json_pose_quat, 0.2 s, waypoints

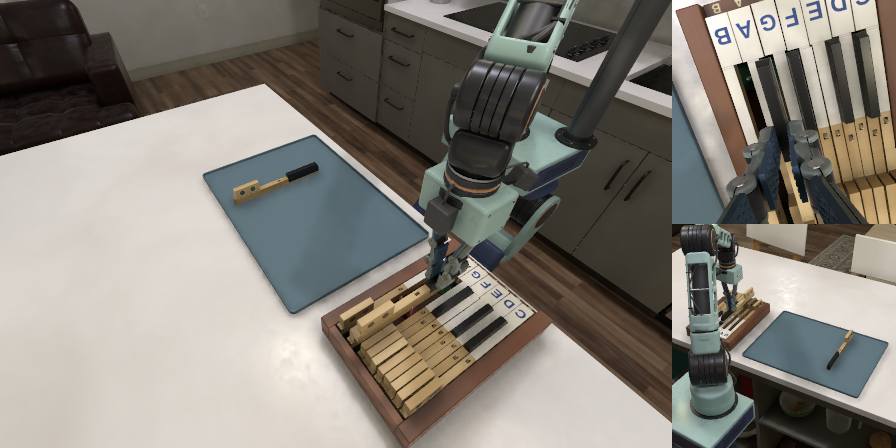R 468 265 120, -1 1 -100, -5 100 1, 10. Base. Camera 770 459 562, -35 -60 -72, -86 51 -1
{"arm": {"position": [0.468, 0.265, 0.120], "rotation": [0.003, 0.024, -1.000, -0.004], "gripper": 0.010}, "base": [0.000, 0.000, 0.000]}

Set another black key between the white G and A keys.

{"arm": {"position": [0.468, 0.265, 0.114], "rotation": [0.000, 0.022, -1.000, 0.000], "gripper": 0.000}}
